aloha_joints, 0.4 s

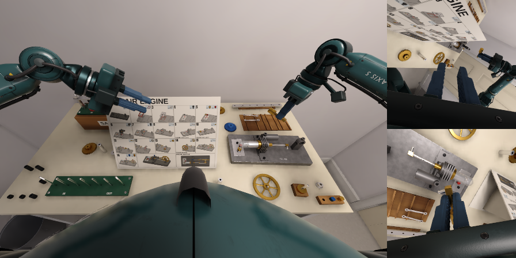R joints 73 58 -70 87 -84 95 -10, 477 -308 226, -11 24 -96, -62 74 26, 7. L joints 73 68 -71 116 -63 53 61, 428 141 316, 15 -78 -61, 32 -55 77, 21. Torso joints 490. Base. Head 0 50. Camera 106 0 594, 64 0 -77, 0 -100 0
[1.279, 1.180, -1.232, 2.031, -1.094, 0.929, 1.072, 0.19, 1.280, 1.005, -1.215, 1.524, -1.459, 1.650, -0.183, 0.06, 0.490, 0.000, 0.000, 0.000, 0.001, 0.874]

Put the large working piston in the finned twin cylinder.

[1.279, 1.179, -1.232, 2.031, -1.093, 0.929, 1.071, 0.19, 1.161, 1.074, -1.248, 1.384, -1.593, 1.503, -0.924, 0.00, 0.490, 0.000, 0.000, 0.000, 0.002, 0.874]
